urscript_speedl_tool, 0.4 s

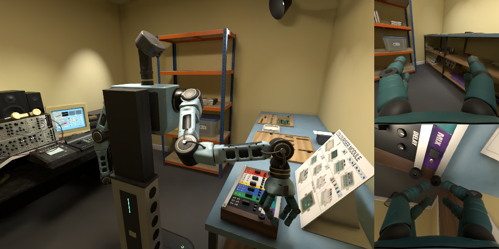R 281 460 492, -3 97 -25, 99 0 -11, 23, tips 18 -20 131, 19 19 131, -19 20 131, -19 -19 131. L -366 669 1218, 85 -10 51, 51 -4 -86, 112, tips 19 66 131, 19 -66 131, -19 -66 131, -19 66 131. Base. Camera 1401, -1 28 96, 100 2 0

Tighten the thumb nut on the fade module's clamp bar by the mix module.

speedl(in_tool([0.013, 0.032, -0.003, -0.54, 0.00, -2.02]), a=5) # right
rq_move(202) # right
set_thumb([0.000, 0.000, 0.000]) # right
set_index([0.000, 0.000, 0.000]) # right
set_middle([0.000, 0.000, 0.000]) # right
set_ring([0.000, 0.000, 0.000]) # right
speedl(in_tool([0.000, 0.000, 0.000, 0.00, 0.00, 0.00]), a=5) # left
rq_move(0) # left
set_thumb([0.000, 0.000, 0.000]) # left
set_index([0.000, 0.000, 0.000]) # left
set_middle([0.000, 0.000, 0.000]) # left
set_ring([0.000, 0.000, 0.000]) # left
set_base([0.000, 0.000, 0.000])
